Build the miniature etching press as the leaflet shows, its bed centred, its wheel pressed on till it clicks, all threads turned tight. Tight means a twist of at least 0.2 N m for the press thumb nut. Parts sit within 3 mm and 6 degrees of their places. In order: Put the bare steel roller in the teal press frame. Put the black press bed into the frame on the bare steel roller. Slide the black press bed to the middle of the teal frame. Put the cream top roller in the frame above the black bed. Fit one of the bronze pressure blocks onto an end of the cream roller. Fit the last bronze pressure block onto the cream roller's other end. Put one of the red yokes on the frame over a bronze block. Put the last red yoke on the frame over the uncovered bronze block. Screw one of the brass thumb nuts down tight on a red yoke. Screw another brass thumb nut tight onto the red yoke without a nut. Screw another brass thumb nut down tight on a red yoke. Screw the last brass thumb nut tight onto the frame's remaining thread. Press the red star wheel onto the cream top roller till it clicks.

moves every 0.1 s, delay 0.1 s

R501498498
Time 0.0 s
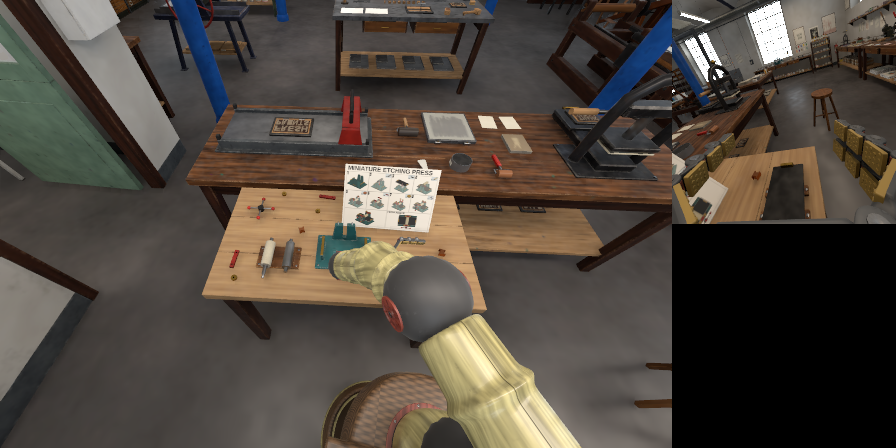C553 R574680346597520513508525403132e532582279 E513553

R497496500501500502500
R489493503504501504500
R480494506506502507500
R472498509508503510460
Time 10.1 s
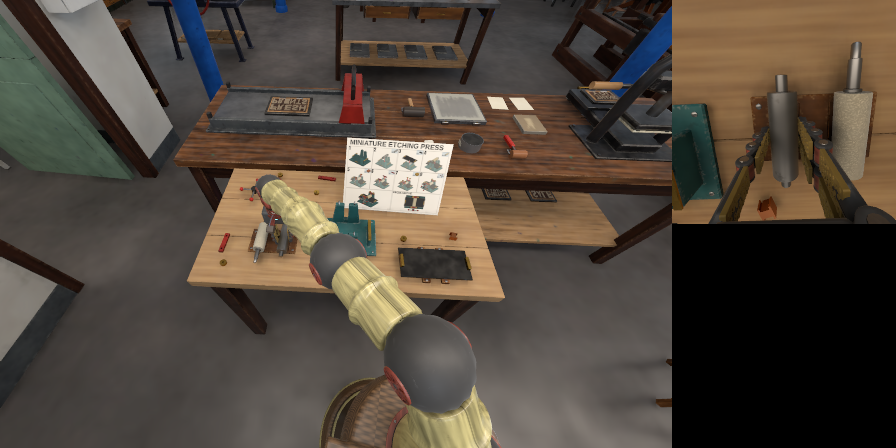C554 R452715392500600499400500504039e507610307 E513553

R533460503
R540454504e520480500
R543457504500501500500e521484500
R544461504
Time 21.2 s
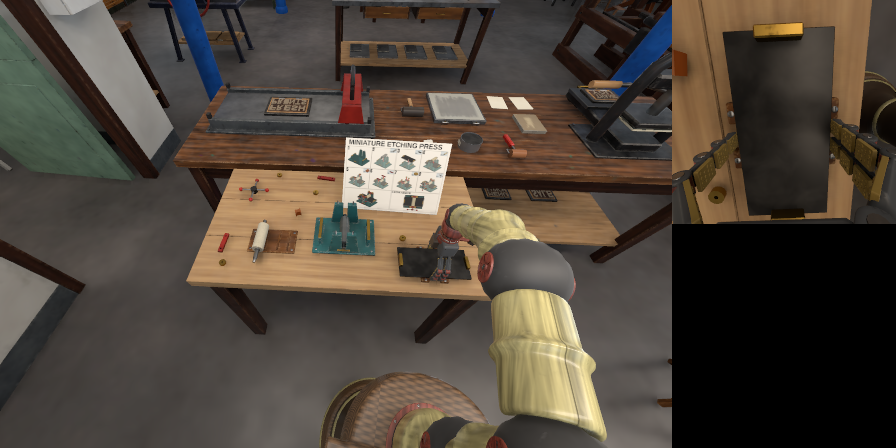C553 R594720369501600500496500400124e569587289 E513553

R500499499500500500490
R500499499500500500490
Re498510496
hold
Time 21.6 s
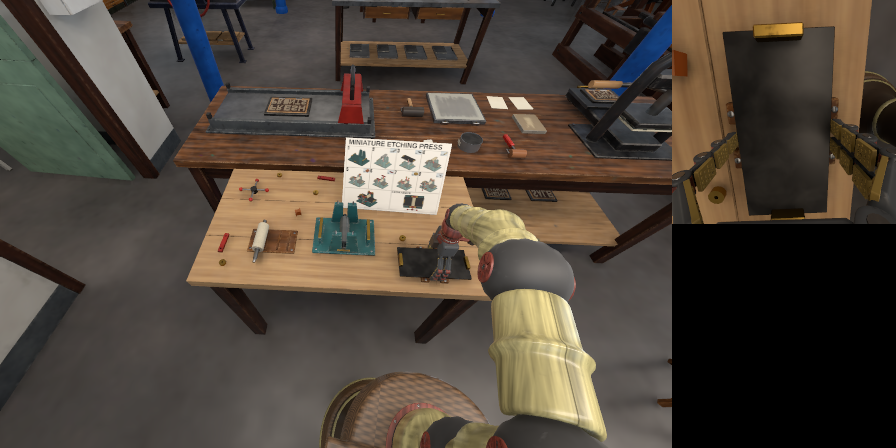C553 R594720369501600500496500400123e569587289 E513553

hold
Re499506499
hold
hold
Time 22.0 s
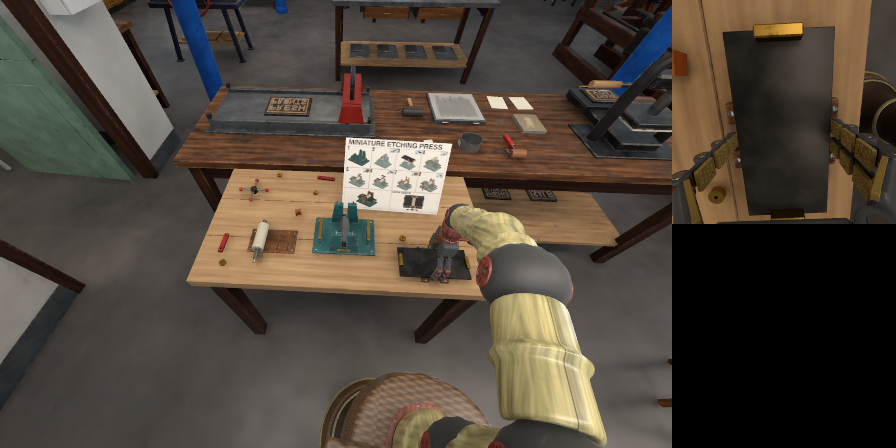C553 R594720369501600500496500400123e569588288 E513553

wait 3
R500500499
hold
hold
R496492502
R490484505
R481473510
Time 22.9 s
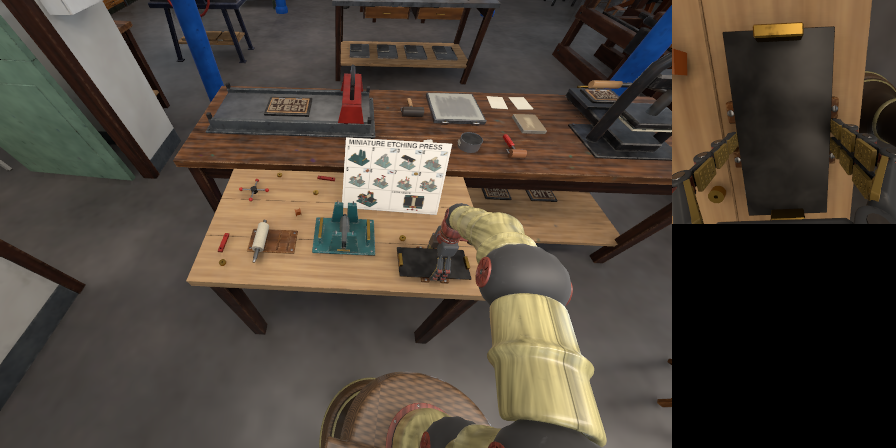C554 R592719369501600500496500400123e568587288 E513553

R473466513
R467464516
R464466517
R463468518
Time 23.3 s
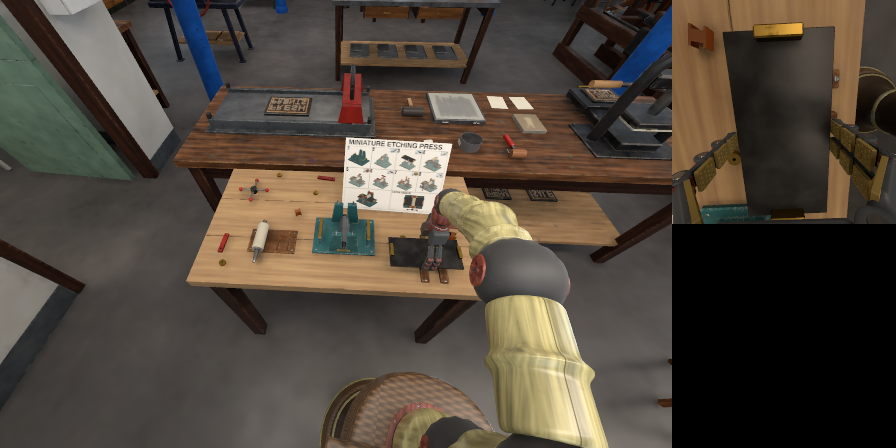C554 R580706375501600500495500400123e562581287 E513553

R464467519
R464466519
R463467519
R461470519
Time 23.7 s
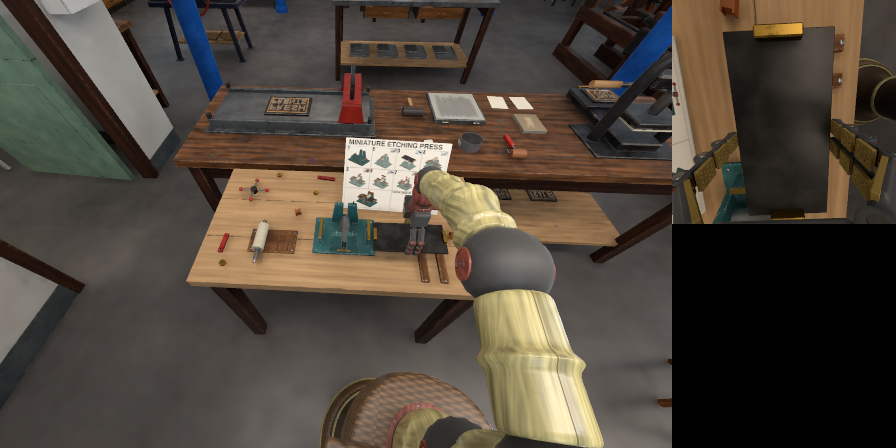C554 R563693383501600499495500400123e556578289 E513553

R460475520
R458483521
R457491521
R459497520
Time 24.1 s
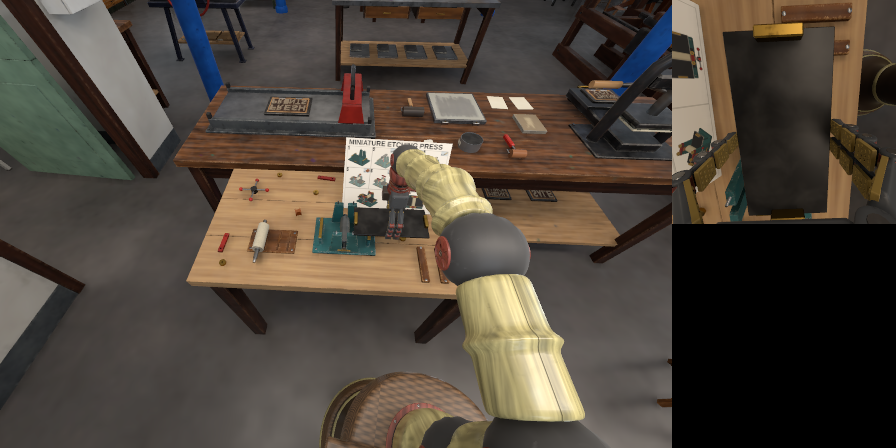C554 R548685391501600499495499400123e551577294 E513553

R465500517
R475502511
R484502507
R493500503
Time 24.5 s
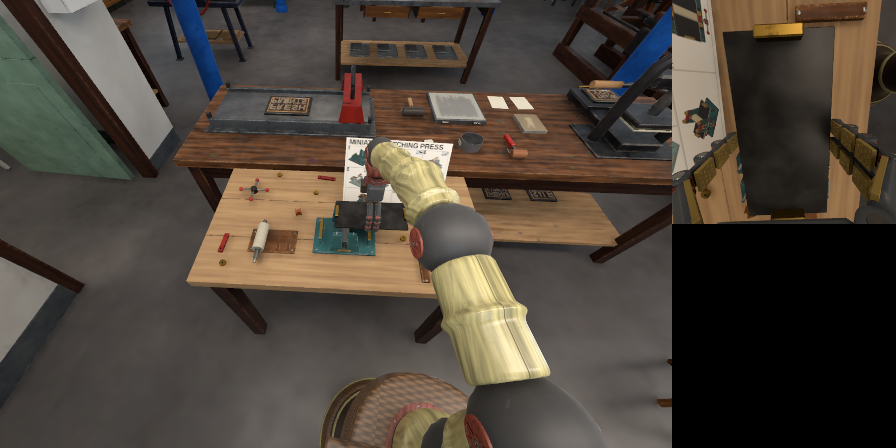C554 R531686399501600499496499400123e544582301 E513553

R499497500501500501500
hold
hold
R501497498
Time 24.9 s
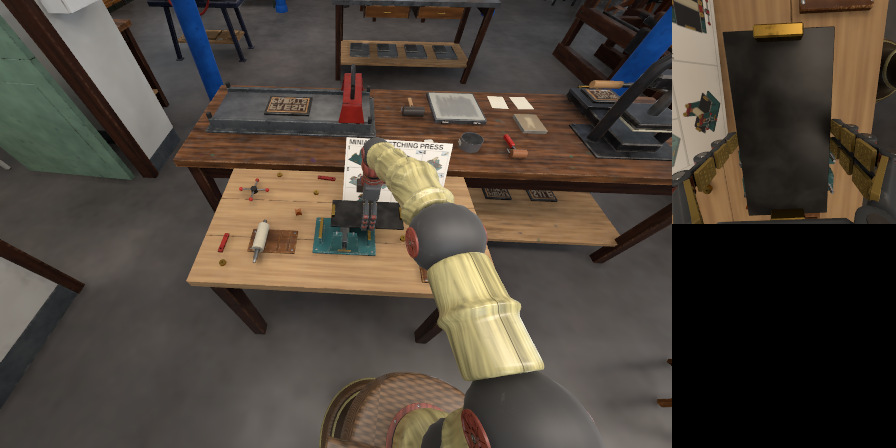C554 R530687400500600500496500400123e544582301 E513553

hold
hold
R501496498
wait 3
R501498498
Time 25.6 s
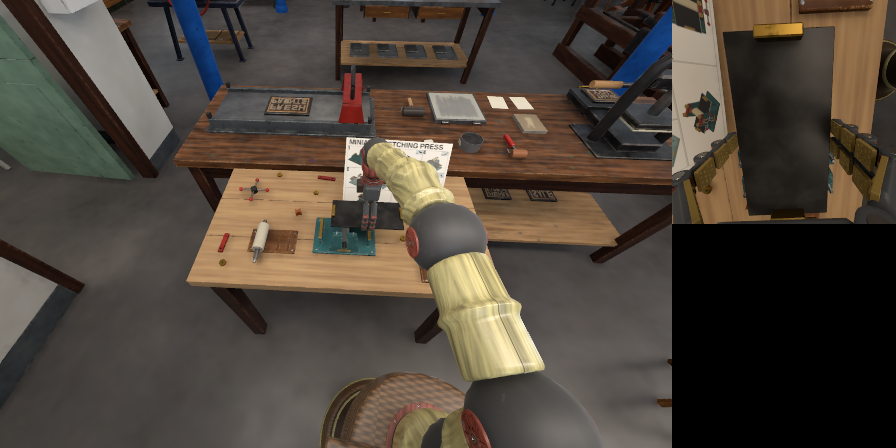C554 R530687400500600500496500400123e544582301 E513553

R502500497
R502501497
R502501498500500501500
R501502499
